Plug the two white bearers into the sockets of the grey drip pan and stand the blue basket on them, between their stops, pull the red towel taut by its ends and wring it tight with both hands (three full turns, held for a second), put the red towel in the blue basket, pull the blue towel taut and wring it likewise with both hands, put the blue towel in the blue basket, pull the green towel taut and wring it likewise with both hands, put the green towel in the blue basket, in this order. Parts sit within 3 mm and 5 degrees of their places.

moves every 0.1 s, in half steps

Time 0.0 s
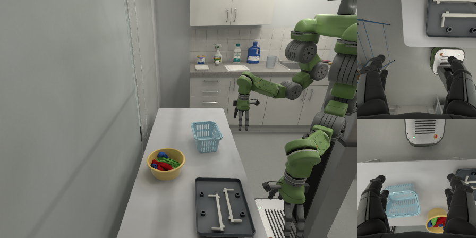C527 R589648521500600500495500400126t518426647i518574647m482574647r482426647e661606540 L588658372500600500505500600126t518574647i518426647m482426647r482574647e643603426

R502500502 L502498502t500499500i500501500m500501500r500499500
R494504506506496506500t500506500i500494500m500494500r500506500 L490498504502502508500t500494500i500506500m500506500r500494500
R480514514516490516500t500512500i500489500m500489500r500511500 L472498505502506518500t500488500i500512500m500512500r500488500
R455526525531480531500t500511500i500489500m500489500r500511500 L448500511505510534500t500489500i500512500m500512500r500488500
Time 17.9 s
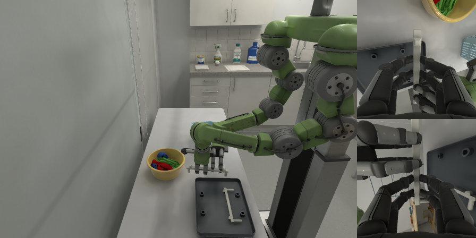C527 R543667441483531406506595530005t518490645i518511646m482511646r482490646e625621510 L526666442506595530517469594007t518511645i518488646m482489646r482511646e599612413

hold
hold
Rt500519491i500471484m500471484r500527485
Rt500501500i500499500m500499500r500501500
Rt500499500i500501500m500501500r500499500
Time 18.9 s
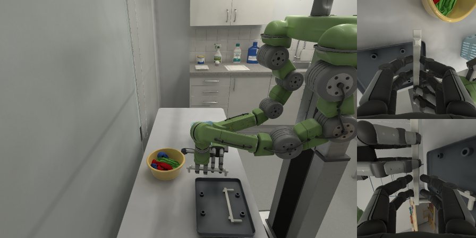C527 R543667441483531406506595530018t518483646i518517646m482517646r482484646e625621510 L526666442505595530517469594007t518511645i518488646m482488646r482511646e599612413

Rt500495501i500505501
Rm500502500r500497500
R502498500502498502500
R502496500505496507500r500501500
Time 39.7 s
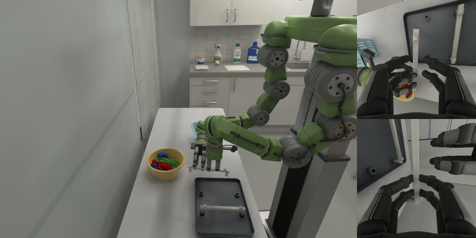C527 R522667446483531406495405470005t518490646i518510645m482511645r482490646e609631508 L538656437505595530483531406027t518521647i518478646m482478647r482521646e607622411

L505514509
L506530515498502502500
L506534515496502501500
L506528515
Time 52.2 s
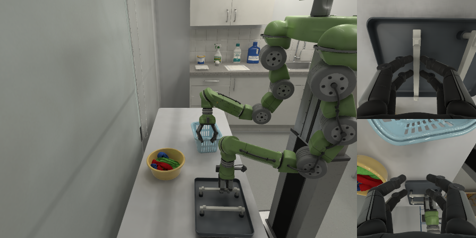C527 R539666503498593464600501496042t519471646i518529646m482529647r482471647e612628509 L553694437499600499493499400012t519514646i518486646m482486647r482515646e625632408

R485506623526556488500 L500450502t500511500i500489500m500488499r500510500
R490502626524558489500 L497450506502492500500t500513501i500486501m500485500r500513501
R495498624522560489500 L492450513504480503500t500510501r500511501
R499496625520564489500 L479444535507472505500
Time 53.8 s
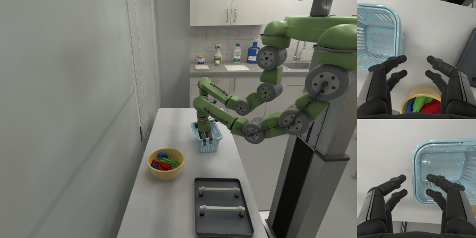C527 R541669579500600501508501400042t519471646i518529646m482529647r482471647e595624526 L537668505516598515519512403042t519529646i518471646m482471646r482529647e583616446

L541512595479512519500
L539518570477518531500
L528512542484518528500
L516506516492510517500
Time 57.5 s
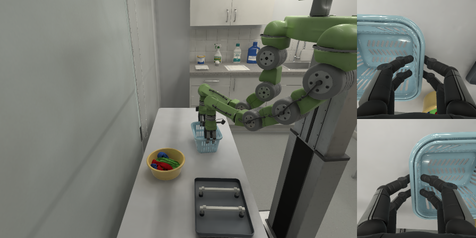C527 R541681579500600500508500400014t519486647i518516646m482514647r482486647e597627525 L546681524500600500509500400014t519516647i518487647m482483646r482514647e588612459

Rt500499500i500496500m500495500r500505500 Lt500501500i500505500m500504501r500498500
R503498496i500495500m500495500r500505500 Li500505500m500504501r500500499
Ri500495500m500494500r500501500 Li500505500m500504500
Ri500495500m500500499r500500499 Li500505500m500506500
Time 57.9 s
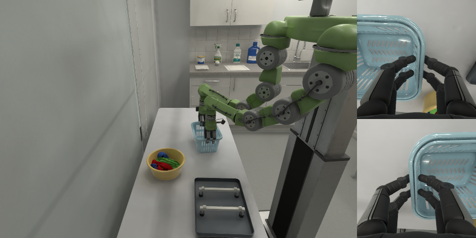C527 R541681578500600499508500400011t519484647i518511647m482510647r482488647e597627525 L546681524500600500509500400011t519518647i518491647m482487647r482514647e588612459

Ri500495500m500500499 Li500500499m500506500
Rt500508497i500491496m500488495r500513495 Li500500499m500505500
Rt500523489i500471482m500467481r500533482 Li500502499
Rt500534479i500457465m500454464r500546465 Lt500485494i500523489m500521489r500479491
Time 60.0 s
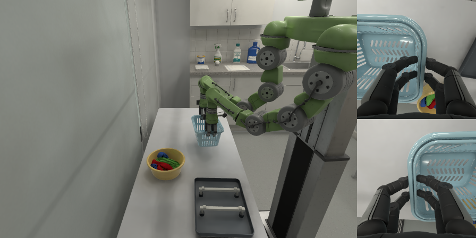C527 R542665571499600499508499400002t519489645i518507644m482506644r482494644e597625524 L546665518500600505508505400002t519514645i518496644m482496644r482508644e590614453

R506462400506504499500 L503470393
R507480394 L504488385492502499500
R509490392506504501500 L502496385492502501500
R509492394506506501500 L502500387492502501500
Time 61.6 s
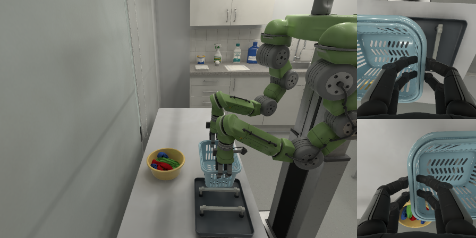C527 R546660481499600501498501400002t519489645i518507644m482507644r482495644e616617509 L546661427499600507498507400002t519513644i518496644m482496644r482508644e619623410

R507500394506504501500 L501502389492502501500
R506504400 L501506393490502501500
R506512412504504499500e462502466 L501512405490502501500m500541468
R506516430 L503514424
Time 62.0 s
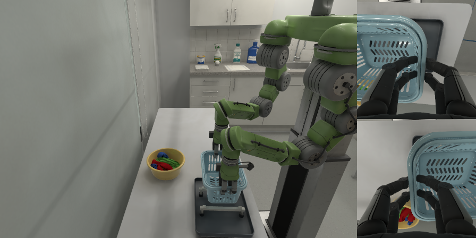C527 R547661457499600501496501400001t518489644i518507644m482507645r482495644e608616504 L547663404500600507497507400002t519513644i518496644m482496644r482508644e620622410

R505514450 L502512444
R504508470 L501506464
R503506490 L503504482
R502502500506502501500
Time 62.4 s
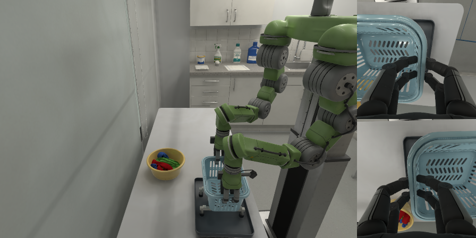C527 R548663450499600500496500400001t518489644i518507644m482507645r482495644e605617501 L547665397500600507497507400002t519513644i518496644m482496644r482508644e620622410

L500498500
hold
R501504508504502501500 L498498500492502503500
R501512508500504502500 L496498501487504504500
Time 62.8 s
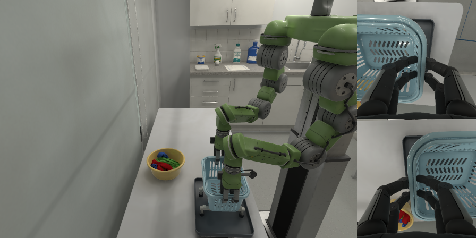C527 R548663450498600500496500400001t518489644i518507644m482507645r482495644e605617501 L547665397499600506496506400002t519513644i518496644m482496644r482508644e620622410

R501518508498506502500 L494500503483504504500m500540469r500459467
R503518508 L496504501
R501514508504502501500 L498508500
R501514506 L498512498
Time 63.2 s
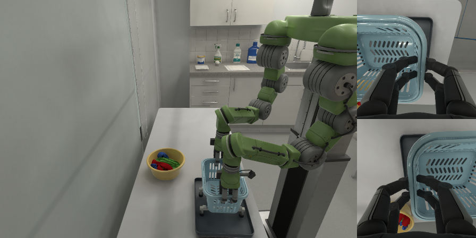C527 R548667451497600496494496400001t518489644i518507644m482507645r482495644e607619503 L546667397499600502494502400002t519513644i518496644m482496644r482508644e620623410

R501516506 L500514498
R501514506 L500512498
R503510506 L500508498
R503508506 L500504498
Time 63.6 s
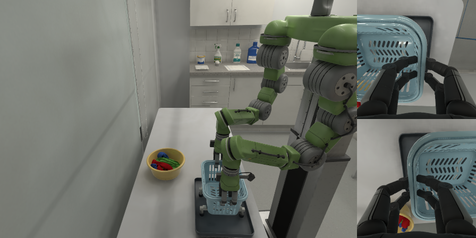C527 R547669451497600496494496400001t518490644i518506644m482507645r482495644e607620503 L545669397499600502494502400002t519513644i518496644m482496644r482508644e620624410

hold
R503506508 Le512486502
Re496502497 L500502500e510486501
hold
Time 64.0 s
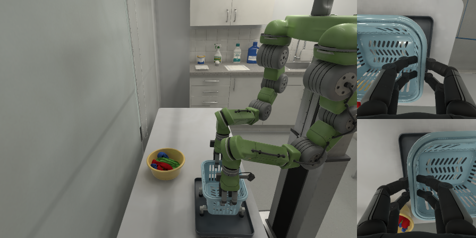C527 R547669451497600496494495400001t518490644i518506644m482507645r482495644e607620503 L545669397499600502494502400002t519513644i518496643m482496644r482508644e620623410

hold
Lt500466476i500543465m500540470r500458466
R503504508
R503498506 L502494498
R505494507 L502490498
R505492507 L502490500
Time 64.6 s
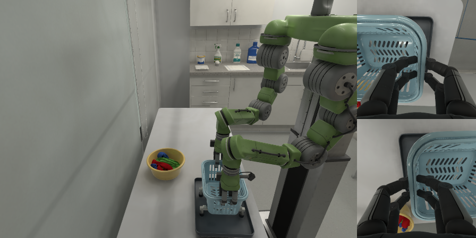C527 R548668451497600496494495400001t518490644i518506644m482507645r482495644e607620503 L546668397499600502494502400002t519513644i518496644m482496644r482508644e621622410

R507496509 L504494501
R505504509 L504500501
R503508506t501533477i499457465m499455464r499541467 L502504498
R503508506 L500506498
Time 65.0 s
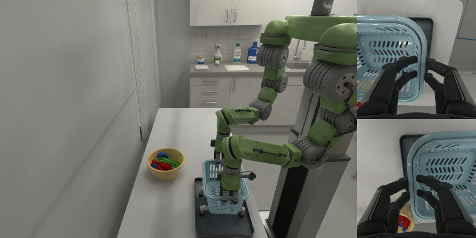C527 R548668451497600496494495400001t518490644i518506644m482507645r482495644e607620503 L546668397499600502494502400002t519513644i518495644m482496644r482508644e621622410

R503506506 L498504498
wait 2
Rt500531479i499460469m499458468r499538471 Lt499468479i500541470m500537475r500461471
Rt500515493i499479489m499478489r499520490 Lt500484492i500521489m500519491r500480489
Rt500499500i500499500m500499500r500501500 Lt501500500i500501500m500501500r500499500
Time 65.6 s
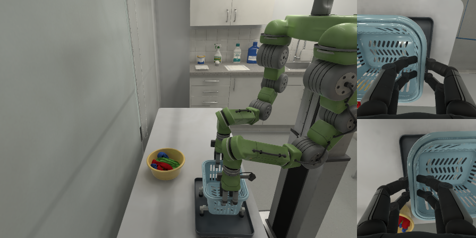C527 R548669451497600496494496400001t519489644i518507644m482507645r482494645e607620503 L546669397499600502494502400002t518513644i518495644m482495644r482508644e621622410

Ri500501500m500501500r500499500 Lt501501500i500500501m500499500r500501500
R501504506t500499500 Lt500501500i500499500r500501500
Rt500498499i500500499m500500499r500499499 Lt500502499m500500499r500501499
Rt500496500i500501500m500501500r500496500 Lt500504500i500499499m500499499r500503499
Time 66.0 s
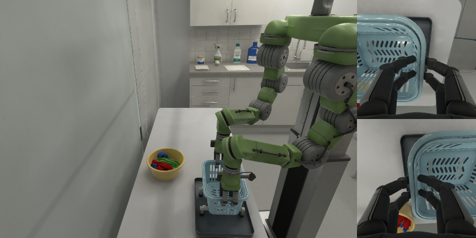C527 R548669451497600498494497400007t519487645i518511645m482511646r482493645e607620503 L546669397498600500494500400009t519515644i518491645m482491645r482510645e622622410

Rt500488501i500512501m500513500r500483501 Lt500512501i500485500m500484500r500514501
Rt500483502i500521501m500521500r500478501 Lt499516502i500476500m500476500r500522501
Ri500521501m500521500r500482501 Lt499512502i500478501m500477501r500517502
Rt500493501i500511501m500511501 Lt499505501i500489501m500489501r500509501
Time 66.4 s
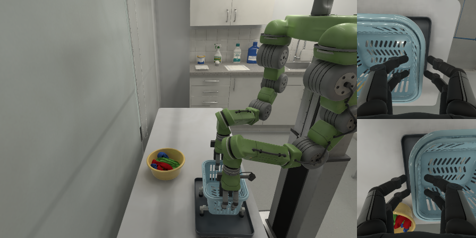C527 R548669452497600499494498400034t519474646i518524646m482524646r482477646e607620503 L546669397498600499494499400037t519528646i518476645m482475645r482525646e622622410

Ri500503501m500502501 Lt500499501i500498501m500498501
hold
R502490500i500499500m500498500 L502490502t500499500
R502478500 L502478502
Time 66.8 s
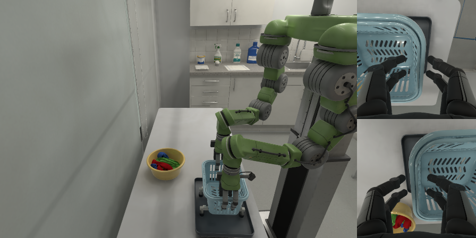C527 R548669452497600499494499400045t519470646i518531647m482531647r482471646e607620503 L546669397498600499494499400044t518530647i518469646m482469646r482530646e622622410

R502460500 L502458502
R502442500 L501444504
R494434501499502504500 L485442504503494505500
R479438503497506506500 L463454503507484509500
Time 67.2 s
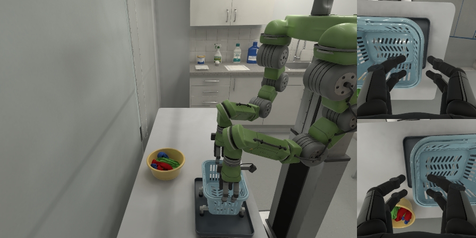C527 R548658452496600498493498400044t519470646i518530646m482530647r482471646e606615502 L545658397496600500496499400044t518530647i518470646m482470646r482530646e619618410

R456442512495520505500 L441454500508474513500
R432446525495538505500 L424444497512466518500
R417462541496558501500 L418434496513464520500
R414480554498574498500 L420428497513468520500
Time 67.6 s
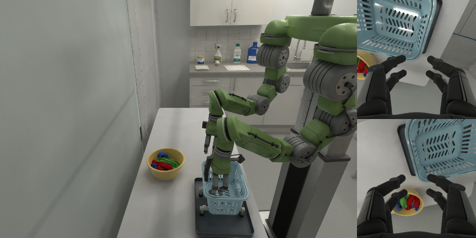C527 R534647456493600497467494406044t519470646i518530646m482530647r482471646e600610499 L529647397484599505518508402044t518530647i518470646m482470646r482530646e607618408

R414490565497584495500 L426424498513472520500
R418492569497590495500e448482499 L430420496511472520500
R423492574495592495500 L434418497507478521500
R427492577491594495500 L438418497503484525500
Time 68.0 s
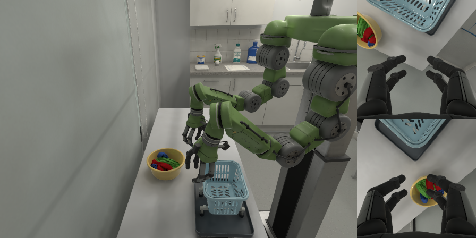C527 R518646469495600498422495438044t519470646i518530646m482530647r482471646e588605499 L515632396471595509534519408044t518530647i518470646m482470646r482530646e594615404

R431488577489594494500 L457434502492502529500
R435486576489592494500 L483460508479522533500e515518508
R446488567489584494500 L510496514476534529500e551530513
R460490555488568496500e478486511 L532526517481536522500e567540513
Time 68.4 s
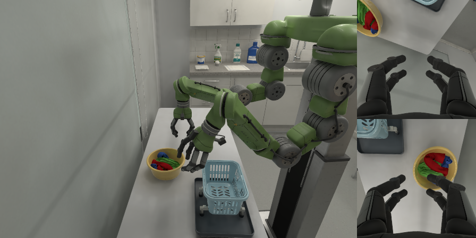C527 R503643484498600492400498501044t519470646i518530646m482530647r482471646e578598503 L506621397452588504524517404044t518530647i518470646m482470646r482530646e596617406

R477492535492544499500 L531530512488526512500
L516514504
hold
hold
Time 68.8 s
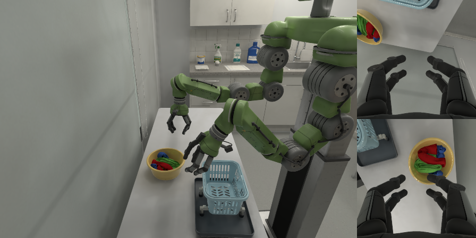C527 R499642491496599488404500527044t519470646i518530646m482530647r482471646e576597505 L511625399446584505508511401044t518530647i518470646m482470646r482530646e603622407

hold
hold
hold
L504498503
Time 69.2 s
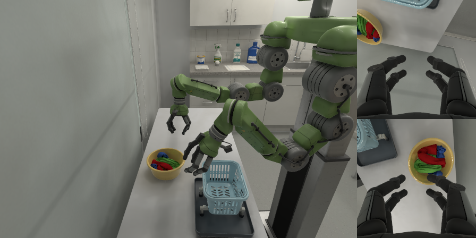C527 R499642490496599488404499527044t519470646i518530646m482530647r482471646e576597505 L510625399446584505508511401044t518530647i518470646m482470646r482530646e603621407

hold
hold
hold
B500496503
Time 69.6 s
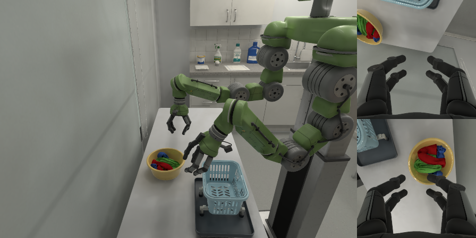C527 R499642490496599488404499527044t519470646i518530646m482530647r482471646e576597505 L510625399446584505508511401044t518530647i518470646m482470646r482530646e603622407

B500488510
L502498502498502500500 B499476519
B499465527
B499455534
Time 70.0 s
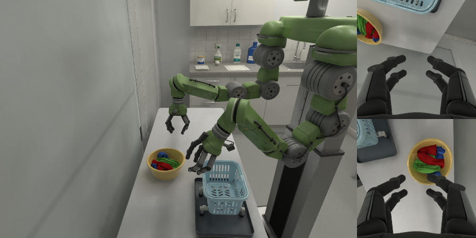C527 R497642492497599488402499521044t519470646i518530646m482530647r482471646e574597511 L514626401446584502513511402044t518530647i518470646m482470646r482530646e605621414

B499447540
L501498506 B499442545
B499439547
B499439548
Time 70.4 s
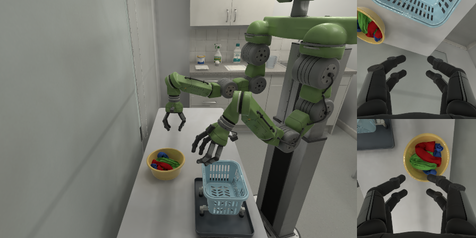C527 R492642499499599488400499507044t519470646i518530646m482530647r482471646e566597526 L521625412447584494527510404044t518530647i518470646m482470646r482530646e609621434

B499441546
B499445544
B499450539
B499458533
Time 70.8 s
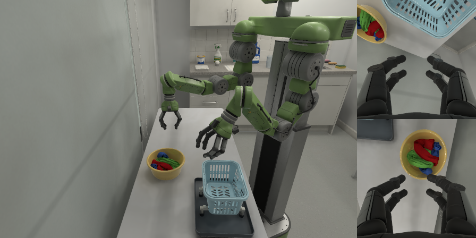C527 R487642504500599487400500495044t519470646i518530646m482530647r482471646e557597540 L526625421448584488538510408044t518530647i518470646m482470646r482530646e611621455

B499467525
L505500496 B499479516
B500490508
hold
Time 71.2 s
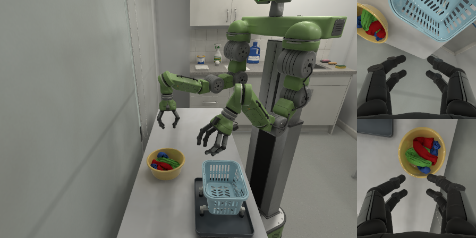C527 R484642505501599487400500491044t519470646i518530646m482530647r482471646e552597546 L528625424448584485542510410044t518530647i518470646m482470646r482530646e611621464

hold
hold
hold
hold
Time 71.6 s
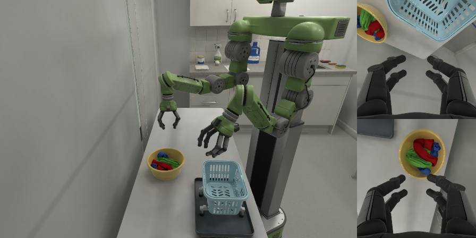C527 R485642504501599488400499491044t519470646i518530646m482530647r482471646e552597546 L528625423448584486542511410044t518530647i518470646m482470646r482530646e611621463

hold
E491487
E476465
E462445
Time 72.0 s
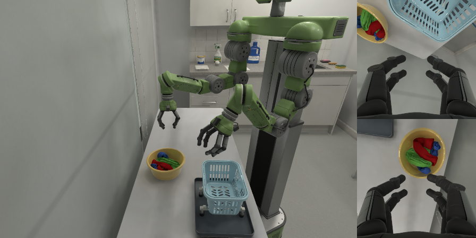C527 R485642505501599487400499491044t519470646i518530646m482530647r482471646e552597546 L528625424448584485542510410044t518530647i518470646m482470646r482530646e611621464

E460442
E472459
hold
hold
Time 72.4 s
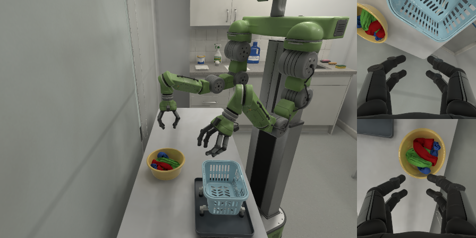C527 R485642505501599488400499491044t519470646i518530646m482530647r482471646e552597546 L528625423448584486542511410044t518530647i518470646m482470646r482530646e611621464

hold
hold
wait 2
R499508491498516499500t500503500i500497500m500497500r500502500
R494522479496536501500t500504499i500493499m500493499r500506499
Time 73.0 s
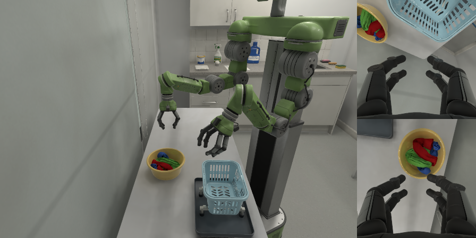C527 R485643504500599487400500495044t519470646i518530646m482530647r482471646e552597546 L528625423448584486542510410044t518530647i518470646m482470646r482530646e611621464

R491540465491560501500t500515496i500478494m500477493r500522494
R485554451487578502500t500502500i500497500m500497500r500502500
R480566440480592502500t500498501i500504501m500504501r500496501
R478572435476598502500i500510503r500490503
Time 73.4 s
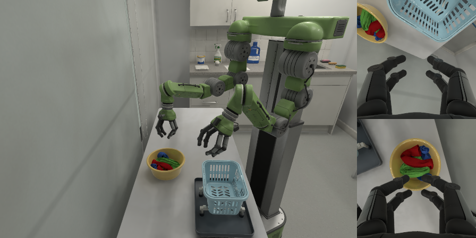C527 R481654494492598480412502547029t519476646i518521645m482520645r482479645e553602544 L528625423448584486542510410044t518530647i518470646m482470646r482530646e611621464

R477576431470600507500
R477578431465598509500r500498501
R478578435460590512500
R480572440458580513500
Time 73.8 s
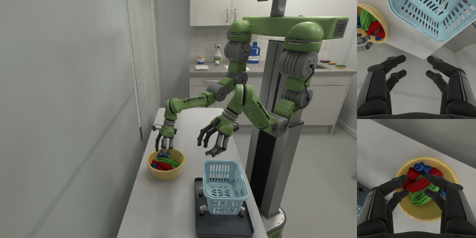C527 R476669481473592473456513589036t519474646i518526647m482526646r482474646e556609542 L528625423448584486542510410044t518530647i518470646m482470646r482530646e611621464

R488556454464560513500
R496536469471540509500
R499516485483520507500
R501504496
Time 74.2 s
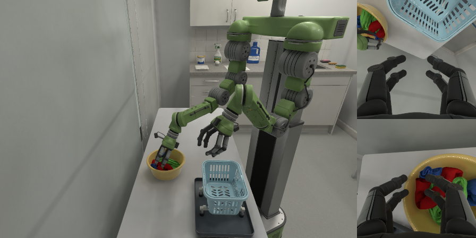C527 R472679471455583466491534594036t519474646i518526647m482526646r482474647e560614541 L528625423448584486542511410044t518530647i518470646m482470646r482530646e611621464

hold
hold
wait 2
R500500500
hold
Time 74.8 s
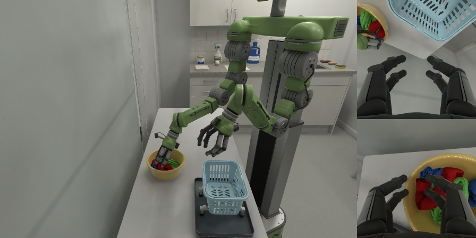C527 R472680471454582466491534594036t519474646i518526647m482526646r482474647e560615541 L528625423448584486542511410044t518530647i518470646m482470646r482530646e611621464

R499498502
hold
hold
hold
R504514501
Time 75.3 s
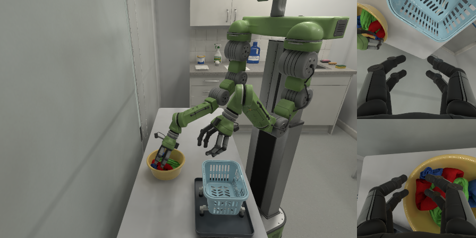C527 R472679471454582466491534594036t519474646i518526647m482526646r482474647e560615541 L528625423448584486542510410044t518530647i518470646m482470646r482530646e611621464

R504530501
R503540503
R501542503
R501542503
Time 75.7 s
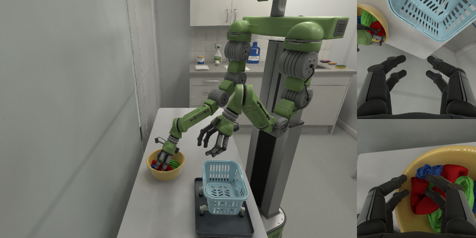C527 R472687471454582466491534594037t519473646i518526647m482526646r482474647e559616540 L528625423448584486542510410044t518530647i518470646m482470646r482530646e611621464

R504540501
R506542506
R508538509t499507499
Rt498511499m500501501
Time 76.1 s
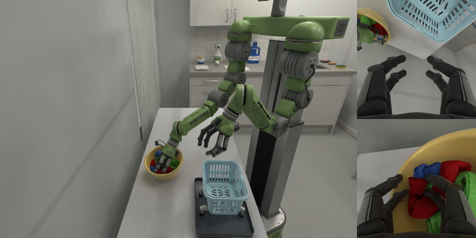C527 R471691470453580464490536593046t520464647i518526647m482525646r482474647e557617539 L528625423448584486542511410044t518530647i518470646m482470646r482530646e611621464

R509526511t498514499m500502501
R509526511t498516498m500503501
Rt498517497m500504501
Rt498519497
Rt497520496m500504501
